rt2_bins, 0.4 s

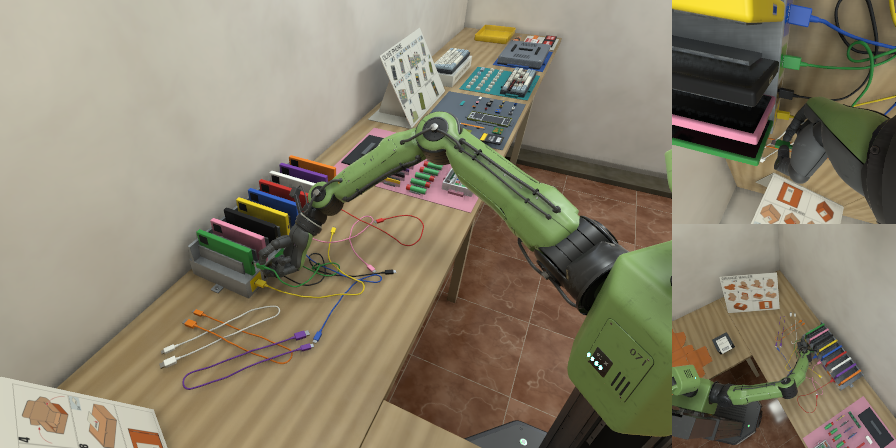R 581 -508 92, 95 31 -7, -9 4 -100, 1, tips 18 36 106, 18 59 108, 7 45 63, -10 43 55. Base. Camera 611 223 789, -22 -75 -63, -95 30 -2

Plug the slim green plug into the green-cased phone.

0 133 123 127 123 125 114 255 128 128 128 128 128 128 128 128 128 128 128 128 128 128 128
